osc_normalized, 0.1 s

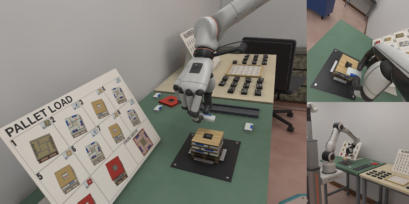R 582 222 104, -5 0 -100, 16 99 -1, 10, tips 24 43 154, 25 86 157, 9 64 89, -14 60 80, -31 59 73. Base. Camera 419 871 483, 41 -81 -42, -90 -42 -9

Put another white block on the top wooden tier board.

[0.000, 0.023, -0.012, -0.003, -0.010, 0.057, 1.00, 0.000, 0.000, 0.000, 0.000, 0.000, 0.000, 0.000, 0.000, 0.000, 0.000, 0.000, 0.000, 0.000, 0.000, 0.000, 0.000, 0.000, 0.000]
